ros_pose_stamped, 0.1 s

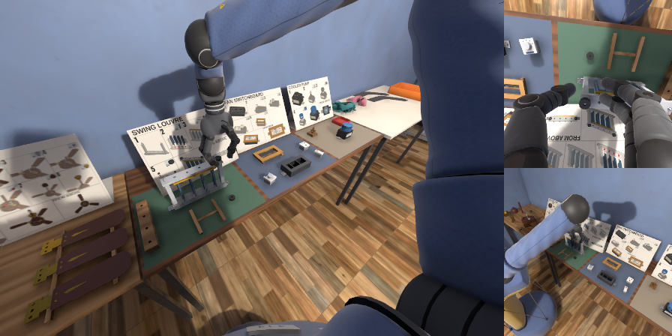R 657 -26 200, 0 0 -100, -40 92 0, 42, tips 0 -33 177, 15 32 178, -15 31 178. Base. Camera 138 -23 589, 73 -17 -66, -23 -97 0
pose: {position: {x: 0.6570, y: -0.0264, z: 0.2001}, orientation: {x: 0.204, y: -0.979, z: 0.000, w: 0.003}}
gripper: {position: 0.0424}
thumb: {thumb_x: 0.0000, thumb_y: -0.0332, thumb_z: 0.1768}
index: {index_x: 0.0152, index_y: 0.0321, index_z: 0.1780}
middle: {middle_x: -0.0152, middle_y: 0.0314, middle_z: 0.1780}
base: {forward: 0.0000, left: 0.0000, turn_left: 0.000}

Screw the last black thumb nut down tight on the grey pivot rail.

pose: {position: {x: 0.6341, y: -0.0342, z: 0.1621}, orientation: {x: 0.351, y: -0.936, z: 0.000, w: 0.003}}
gripper: {position: 0.0426}
thumb: {thumb_x: 0.0000, thumb_y: -0.0332, thumb_z: 0.1764}
index: {index_x: 0.0152, index_y: 0.0327, index_z: 0.1776}
middle: {middle_x: -0.0152, middle_y: 0.0317, middle_z: 0.1778}
